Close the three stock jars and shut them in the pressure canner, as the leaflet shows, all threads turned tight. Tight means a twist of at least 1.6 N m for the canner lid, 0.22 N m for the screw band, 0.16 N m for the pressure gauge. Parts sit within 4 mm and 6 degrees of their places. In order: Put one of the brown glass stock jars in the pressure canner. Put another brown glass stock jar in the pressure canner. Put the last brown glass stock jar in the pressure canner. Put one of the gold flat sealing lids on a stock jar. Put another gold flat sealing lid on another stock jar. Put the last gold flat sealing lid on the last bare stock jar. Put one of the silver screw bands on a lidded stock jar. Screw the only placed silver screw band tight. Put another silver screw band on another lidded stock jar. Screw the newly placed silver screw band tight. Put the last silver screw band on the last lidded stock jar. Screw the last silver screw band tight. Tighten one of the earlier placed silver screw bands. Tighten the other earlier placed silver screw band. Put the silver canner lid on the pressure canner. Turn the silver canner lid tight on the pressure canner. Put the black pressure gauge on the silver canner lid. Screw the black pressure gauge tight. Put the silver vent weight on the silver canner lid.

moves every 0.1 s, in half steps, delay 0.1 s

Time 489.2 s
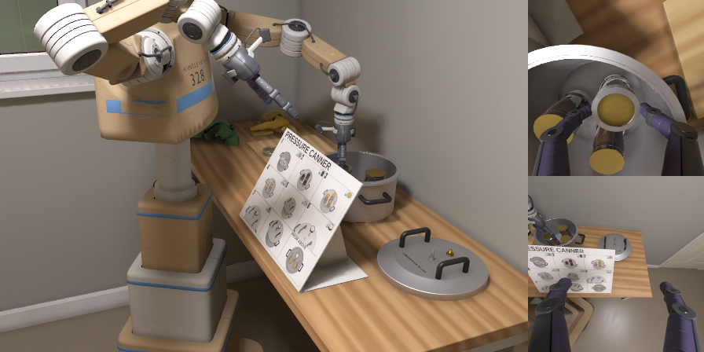C524 R509583528565574516534491406126t500426646i500574647e419543487 L563671657500600500507500600064t500541646i500460646e524577687

L496504502500528500500
L496504502500558500500
L498504503500582500500
L498504503500596500500
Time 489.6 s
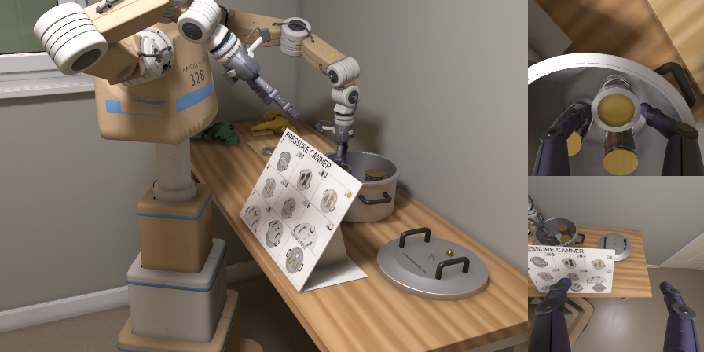C524 R508583528565574516533491406126t500426646i500574647e420543487 L563672657500600500543500590064t500541645i500460646e524575686

L496504502500606500500
L496504502500604500500
L496504502500592500500e499502492
L496504502500572500500
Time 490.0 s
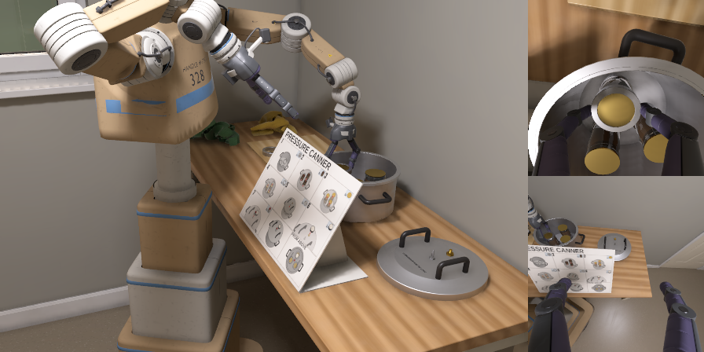C524 R509583528565574516533491406126t500426646i500574647e420543487 L563672657500600500593500537064t500541645i500460646e524573685

L495504504500542500500
hold
hold
L497500505t500491500i500513499
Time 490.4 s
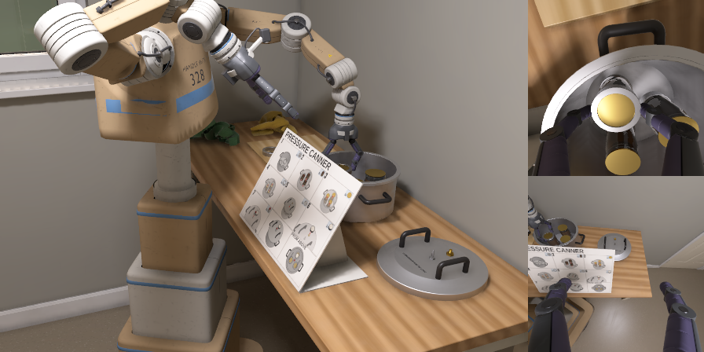C524 R509583528565574516533491406126t500426646i500574647e420543487 L563672657500600500598500519064t500541645i500460646e525572685

L497498505t500497500i500505500
L495498504t500501500i500499500
L495496504t500503500i500497500
L497488505t500503500i500496500
L498478503i500497500
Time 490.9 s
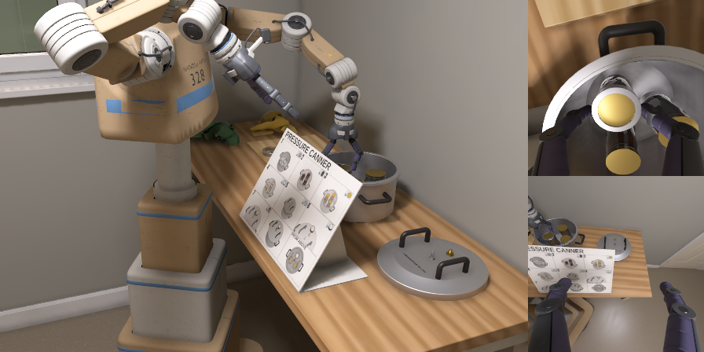C524 R509583528565574516533491406126t500426646i500574647e419543487 L562671657500600500598500519069t500544646i500458646e525571686

L498474503
L496478502
L498486503
hold
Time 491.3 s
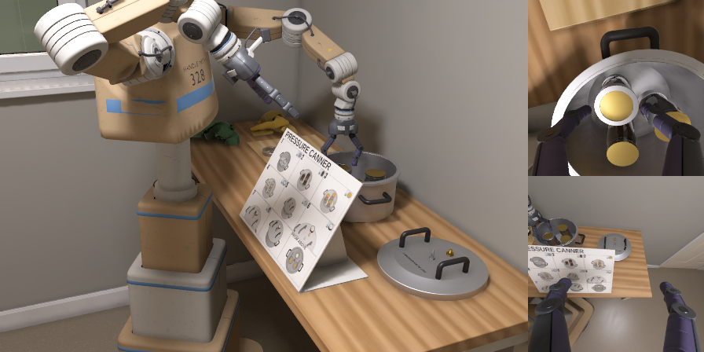C524 R509583528565574516534491406126t500426646i500574647e419543487 L563667657500600500598500519072t500545646i500456646e525568687

hold
hold
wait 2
L495498504
hold
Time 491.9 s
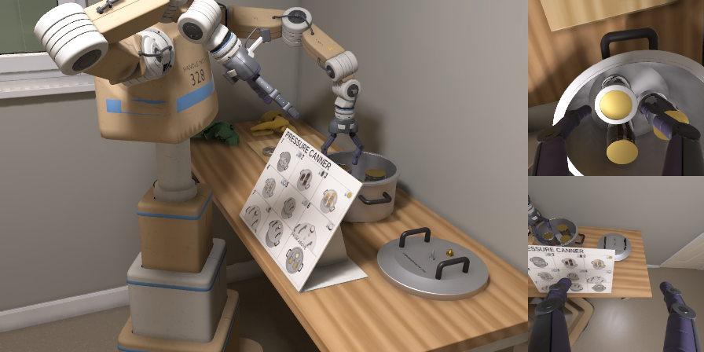C524 R509583528565574516533491406126t500426646i500574647e419543487 L562667658500600500598500519072t500545646i500456646e525568687

L497498505
hold
hold
L499498502500468500500t500495500i500505500
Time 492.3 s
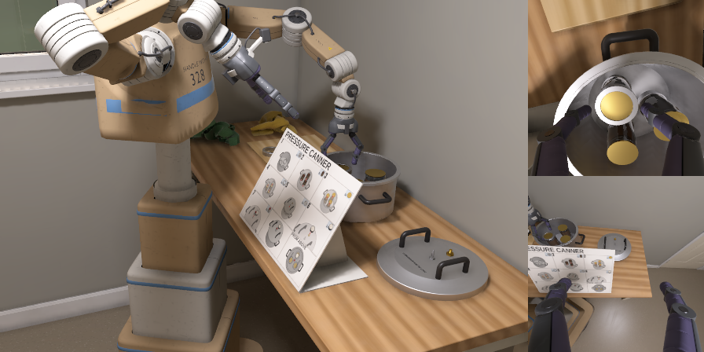C524 R509583528565574516533491406126t500426646i500574647e419543487 L562667658500600500598500519072t500545646i500456646e525568688

L499498502500434500500t500488500i500512500
L499498502500408500500t500488500i500512500
L496498502500392500500t500489500i500511500
L498498503500386500500t500493499i500510499
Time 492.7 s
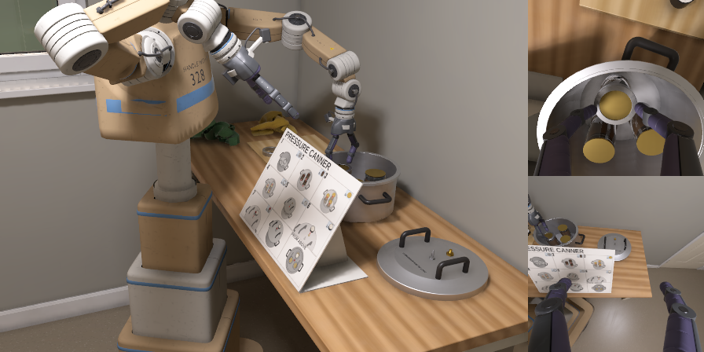C524 R509583528565574516533491406126t500426646i500574647e419543487 L563667658500600500567500574049t500533646i500467646e525572688

L498498503500384500500t500497500i500504500
L497498500500386500500t500492499i500511498
L497498500500384500500t500484496i500523493e499512492
L499498502500384500500t500501501i500498501e499502492
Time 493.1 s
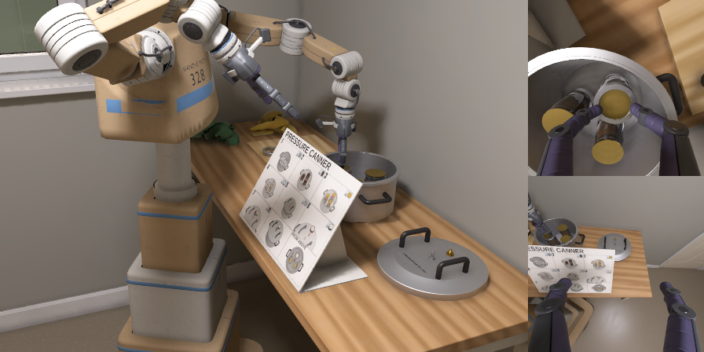C524 R509583528565574516533491406126t500426646i500574647e419543487 L563667657500600500486500599027t500523645i500479644e524576688

L498498503500384500500i500492502e499498494
L498498503500386500500
L496498502500386500500e499502494
L495498504500384500500t500501500
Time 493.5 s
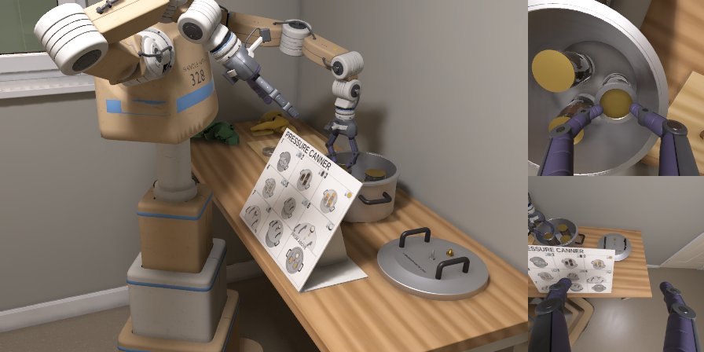C524 R509583528565574516533491406126t500426646i500574647e419543487 L563667657500600500415500553040t500529646i500472646e524577688

L498498503500384500500e499506494
L498498503500398500500
L496500502500420500500
L496504502498454499500
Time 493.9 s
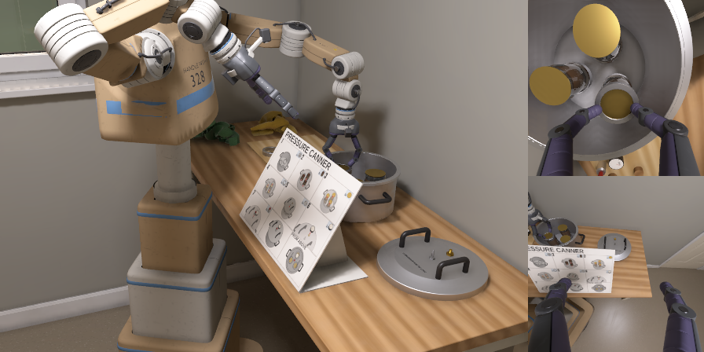C524 R509583528565574516533491406126t500426646i500574647e419543487 L563667657500600500402500481041t500529646i500472646e524578688

L498508503
hold
hold
Li500499501
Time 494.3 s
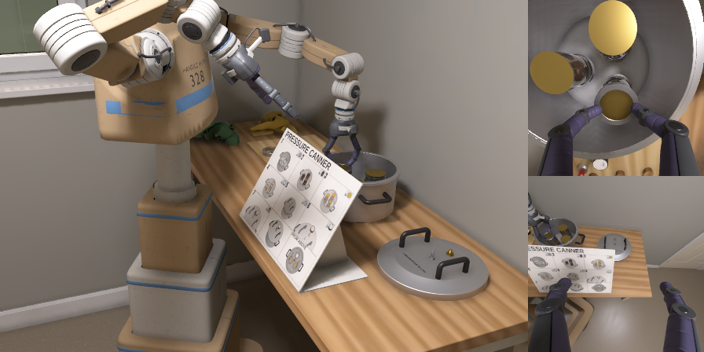C524 R508583528565574516534491406126t500426646i500574647e419543487 L563668657500600499403500475041t500529646i500472646e524579689

hold
L496506502501506498500t500502500i500497501
L496510502501532498500i500496501
L496514502500562500500
L496516502500588500500t500502501i500495502
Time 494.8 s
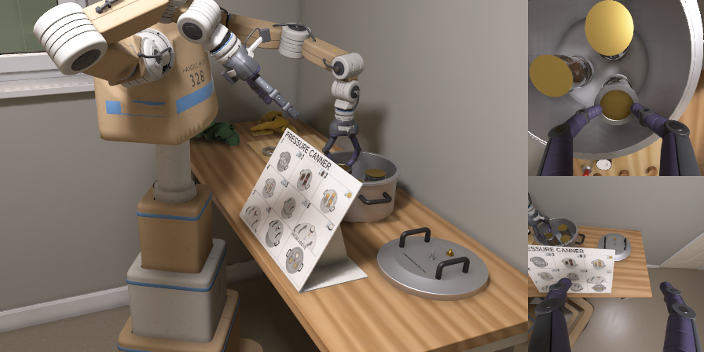C524 R508583528565574516533491406126t500426646i500574647e419543487 L563668657501600500400501490041t500530645i500472646e524579688

L495516504500606500500t500503501i500495502
L495516504500616500500i500494502
L497516505500616500500e504486488
L495516504502614501500t500504502
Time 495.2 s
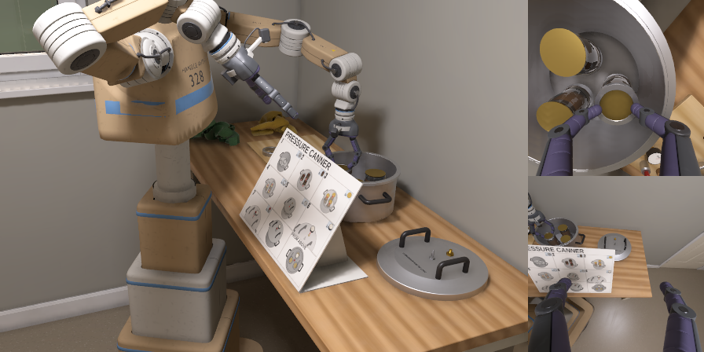C524 R508583528565574516534491406126t500426646i500574647e420542487 L563668657500600499422501563041t500530645i500472646e525575687

L495516504500614500500i500493502
L497516505500616500500i500492502
L495516507500616500500
L497516505500614500500t500505502i500492503e496506495
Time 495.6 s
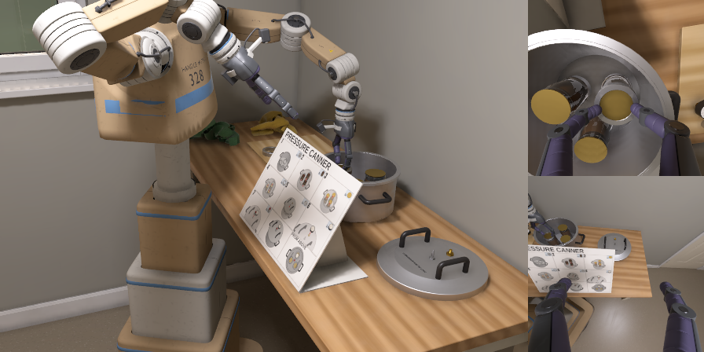C524 R508583528565574516534491406126t500426646i500574647e420542487 L563668657500600500496500600041t500529645i500471646e525571686

L497516505500616500500t500506502i500492503e497514498
L495516504500618500500t500507502e497510498
L495516504500616500500e498508496
L495516504500616500500t500508502e502514494
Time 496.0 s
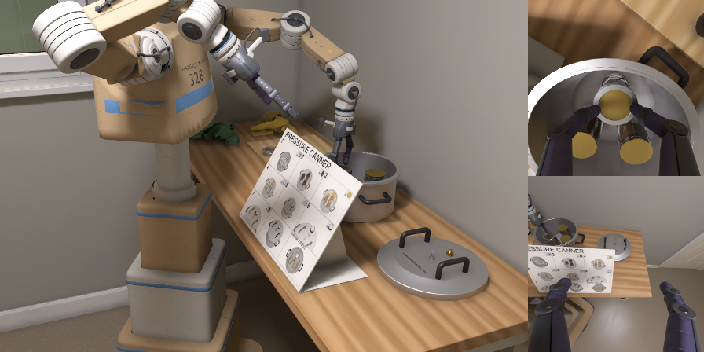C524 R508583528565574516534491406126t500426646i500574647e420542487 L563668657500600500572500570041t500528646i500470646e525571686

L495516504500618500500t500509502i500492503e498516496
L497518505500616500500e497512493
L497520505501614498500t500509502i500491503e500512493
L497522505501616498500t500510502e500518493
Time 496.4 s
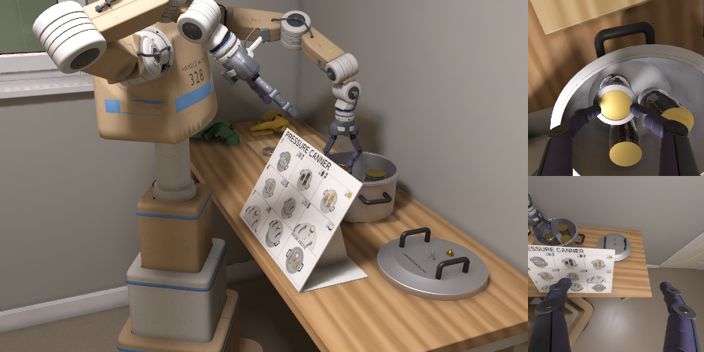C524 R508583528565574516533491406126t500426646i500574647e420542487 L563668657500600500600500490041t500528646i500470646e525571686

L497526505500614500500i500491502e497520493
L497528505500616500500t500511501i500490502e497520493
L495530507500616500500e500520493
L497530508500616500500t500512502e499520494
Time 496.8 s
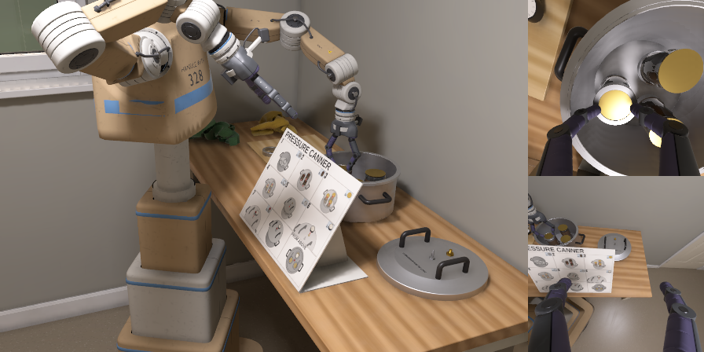C524 R508583528565574516533491406126t500426646i500574647e420542487 L563669657500600500559500420042t500529645i500470646e525571685

L498530506500618500500e495522497
L498530506500618500500i500489504e496516495
L497530505500614500500t500512503e500512493
L498530503502598501500i500488504e498508486
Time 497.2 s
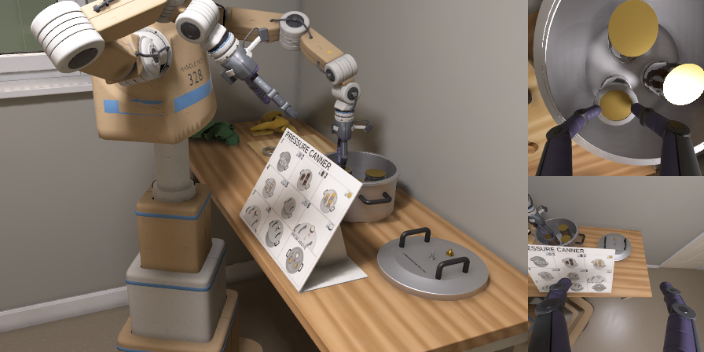C524 R508583528565574516533491406126t500426646i500574647e420542487 L563669657500600500478500403042t500530645i500471645e525571686

L496530502502578501500i500487504e497506483
L493530503502548501500
Li500487504
L500500503500498500500
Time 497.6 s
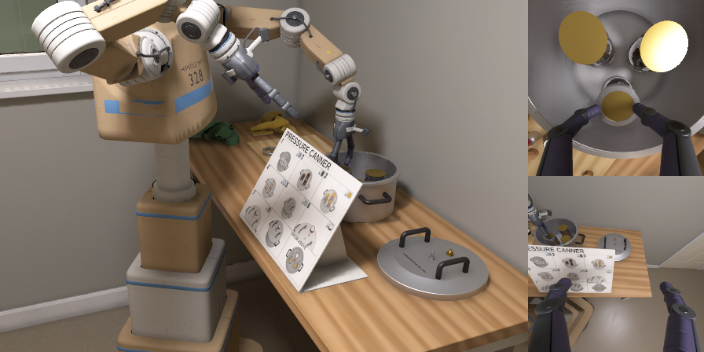C524 R508583528565574516534491406126t500426646i500574647e420542487 L564669657500600500437500422046t500533646i500470646e525569684

hold
Lt500498499i500491501
L494498501t500492498i500505498
Lt500490498i500510497
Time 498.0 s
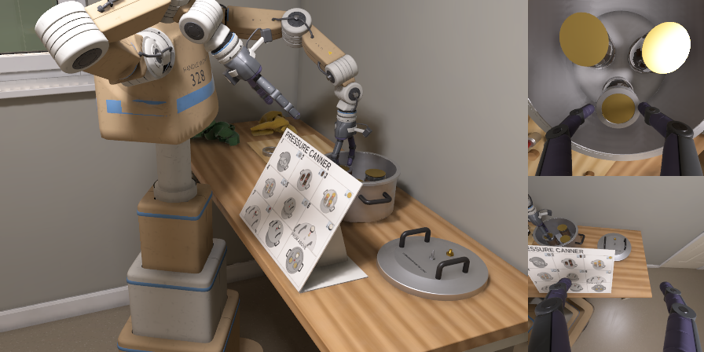C524 R509583528565574516533491406126t500426646i500574647e419543487 L564669657500600500439500421064t500540647i500458650e525568685

Lt500491498
L498496503t500491498i500511497
L498488503t500492498i500511497
R498496503 L498476503t500492498i500511497
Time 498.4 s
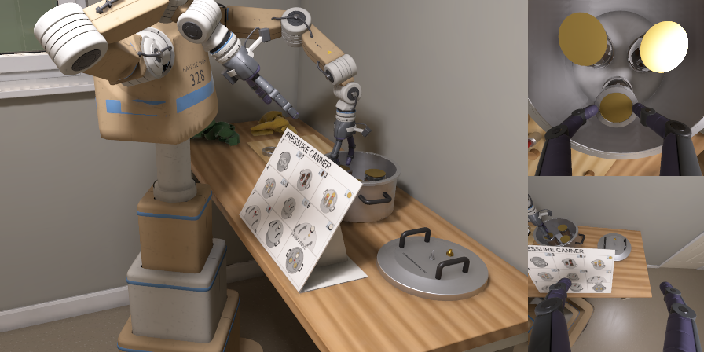C524 R509583528565574516533491406126t500426646i500574647e419543487 L564669657500600500439500421050t500532646i500466647e525568685

L496470502t500493499i500512497
L496474502t500505502i500496502
L498484503
hold
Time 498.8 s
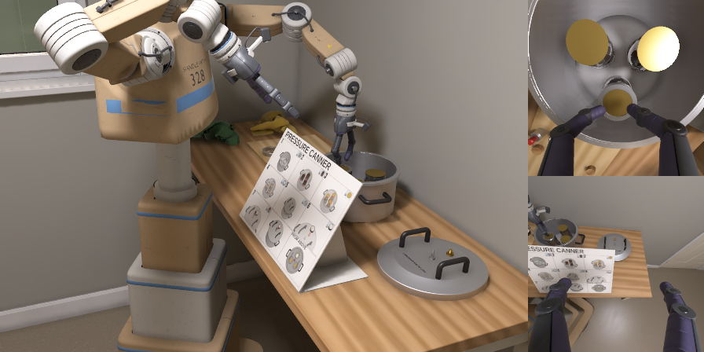C524 R509583528565574516533491406126t500426646i500574647e419543487 L564663657501600500439500421035t500527645i500475645e525564686

hold
L498482503t500506500i500493500
L496464502t500518500i500482500
L496456502t500518500i500482500
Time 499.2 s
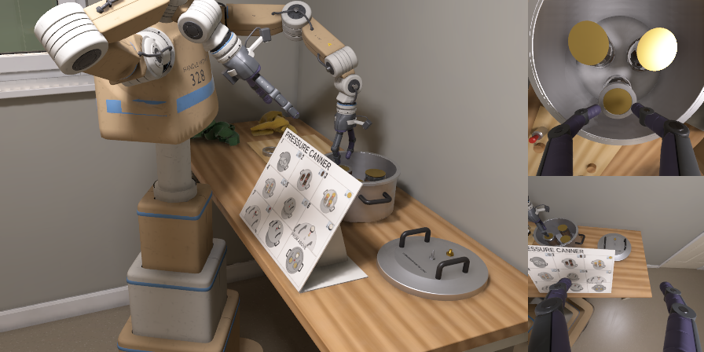C524 R509583528565574516533491406126t500426646i500574647e419543487 L564661657501600500439500421049t500533646i500468647e525561687

L498460503
L498474503
L498490503
hold
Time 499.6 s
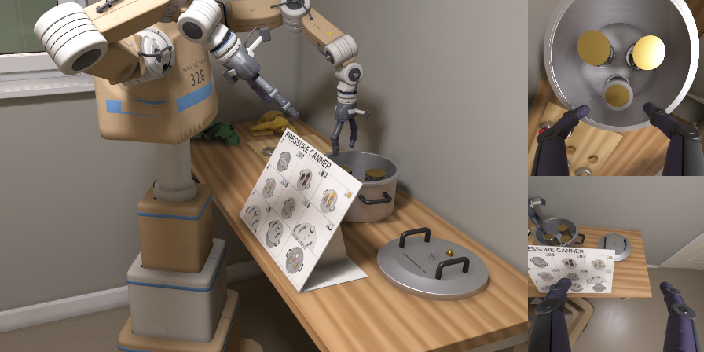C524 R509583528565574516534491406126t500426646i500574647e419543487 L564654657501600500439500421080t500549646i500452647e524557688

hold
B501499499
B505492491
B513479478
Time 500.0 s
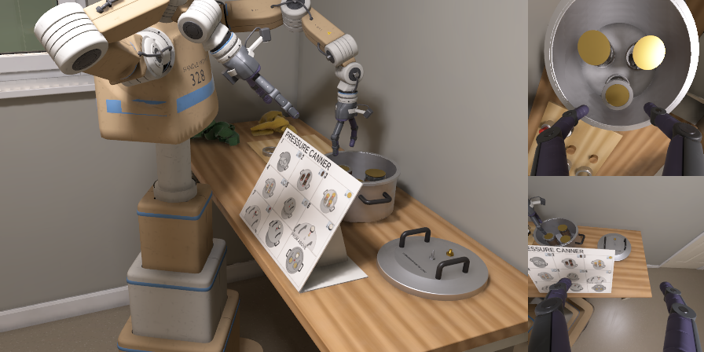C524 R509583528565574516533491406126t500426646i500574647e419543486 L564654657500600500438500421081t500549646i500452647e525558688

B520467465
B524461457
B524461458
B520468466
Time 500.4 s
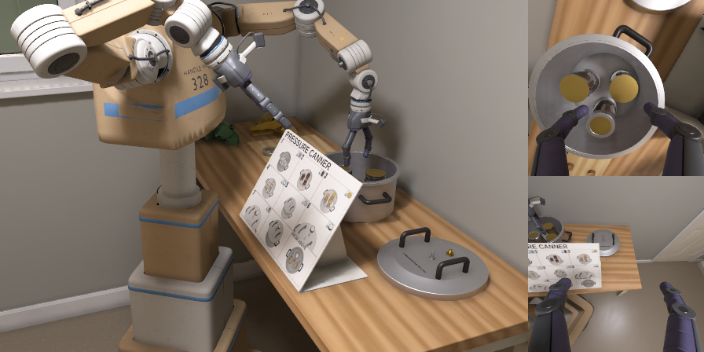C524 R504583503566574509523492403126t500426646i500574647e409543471 L574655626500600500430500429081t500549646i500452647e539558657

B512480479
hold
hold
hold
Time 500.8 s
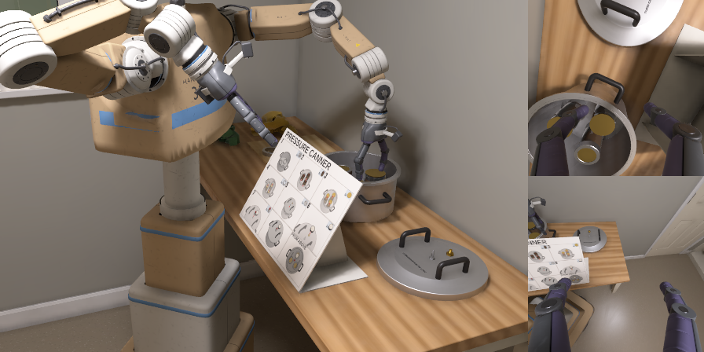C524 R500583493567574505518491402126t500426646i500574647e405541468 L576654611500600500426500432081t500549646i500452647e543557650

hold
hold
hold
hold
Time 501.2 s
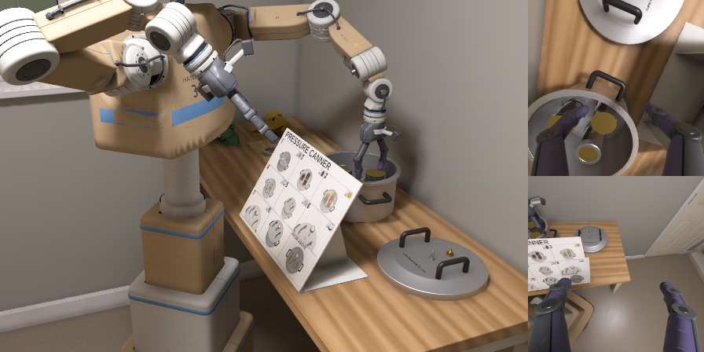C524 R501583493567574506518492402126t500426646i500574647e406543467 L576654611500600500426500432081t500549646i500452647e542558648

hold
hold
hold
L497478507500498500500
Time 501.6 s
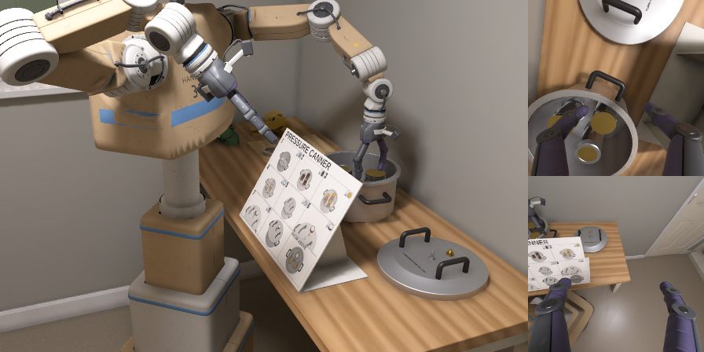C524 R500583493567574505518491402126t500426646i500574647e406542467 L576654612500600500426500432081t500549646i500452647e542558648

L492460516500494500500
L485462541500482500500
L477474571500468500500
L471486597500458500500
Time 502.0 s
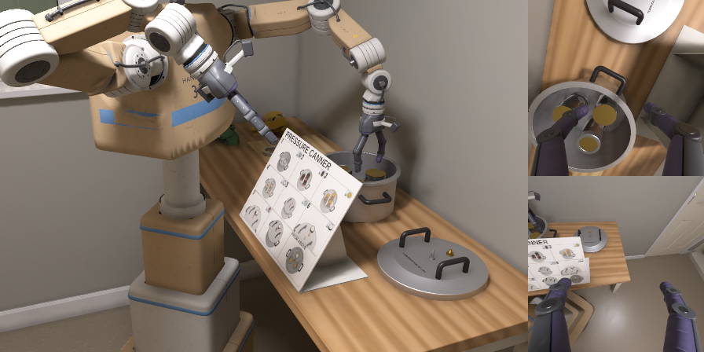C524 R500583493567574506518492402126t500426646i500574647e406543467 L574648618501600500434501425081t500549646i500452647e543552660

L467496611499452502500
L464506616499448502500
L464510616500448500500
L463514613502448501500
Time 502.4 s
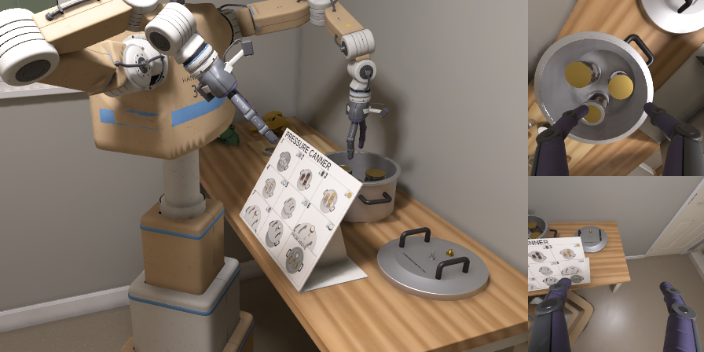C524 R500583493567574506518491402126t500426646i500574647e406543467 L568648641501600499465500406081t500549646i500452647e541552685

L463516613501448503500e466528599
L465518614501450503500
L465520614500450500500
L466522612500450500500
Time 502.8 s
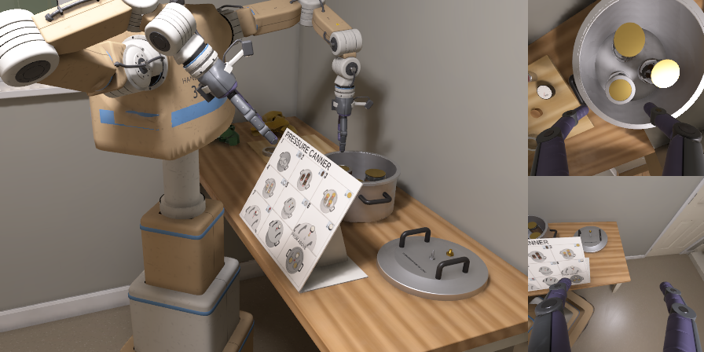C524 R500583493567574506518491402126t500426646i500574647e406543467 L560652666500600500503500400081t500549646i500452647e531558708

L464524611502450501500
L463524613502448501500
L466524608500450500500
L465526610500450500500
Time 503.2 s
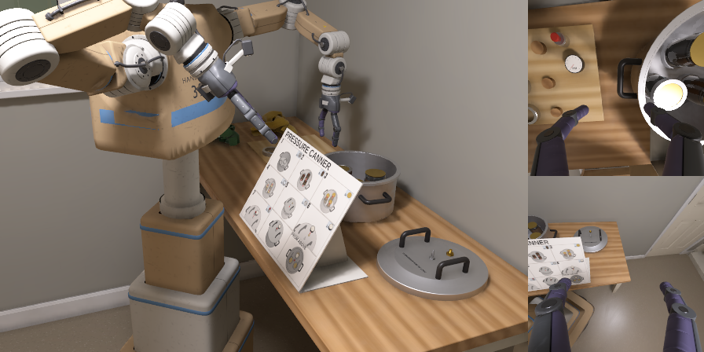C524 R500583493567574506518491402126t500426646i500574647e406543467 L553658691500600499541499409081t500549646i500452647e516564724

L464528611502450501500
L465528610503450499500
L465530610503450499500
L467530606502452501500
